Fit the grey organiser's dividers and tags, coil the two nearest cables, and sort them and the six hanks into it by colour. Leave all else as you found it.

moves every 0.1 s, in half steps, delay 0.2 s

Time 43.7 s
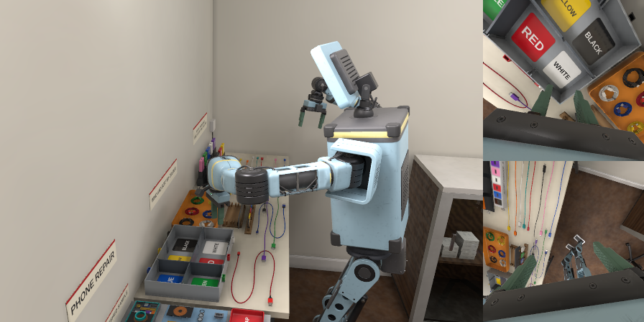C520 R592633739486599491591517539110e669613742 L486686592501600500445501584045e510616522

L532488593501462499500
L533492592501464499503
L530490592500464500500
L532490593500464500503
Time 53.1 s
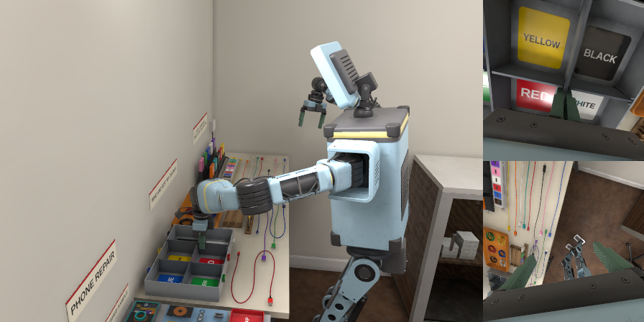C520 R593633739485599491591517539110e669613742 L471706571500600500510500599003e514623513

L500506500
hold
hold
L500500500
hold
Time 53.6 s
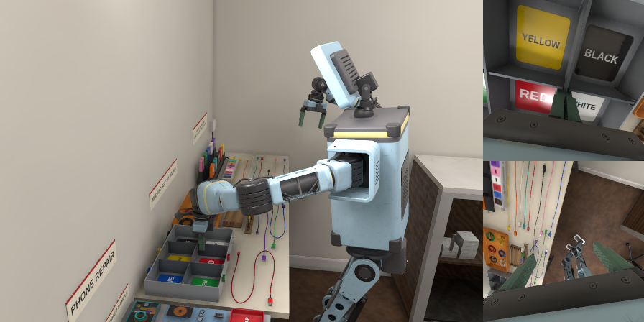C520 R593633739485599491591517539110e669613742 L471707571500600500510500599003e514624514

hold
hold
L500500500500500500521
hold
hold
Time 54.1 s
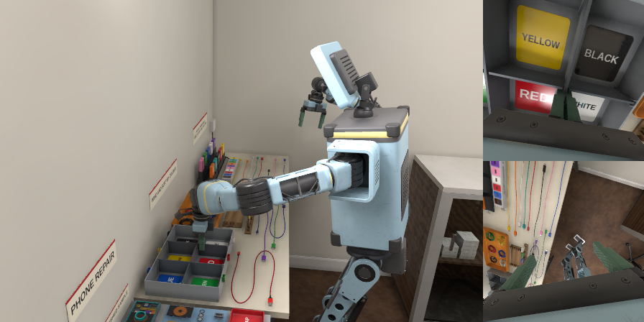C520 R593633739486599491591517539110e669613742 L471707571500600500510500599003e514624514

hold
hold
hold
L500466500
L503432503
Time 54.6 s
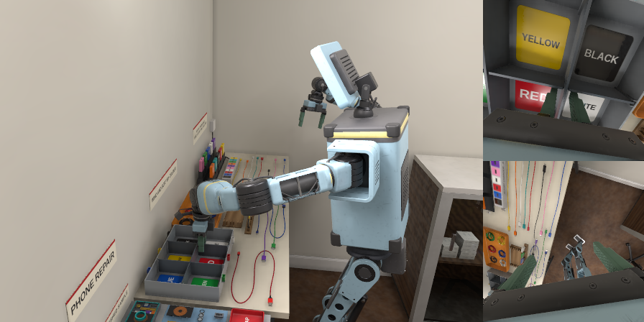C520 R593633739485599491591517539110e669613742 L471707571500600500510500599024e514624514

L518422519502500504503
L537440539500500508506
L553466558501500514500
L563490573501500517503
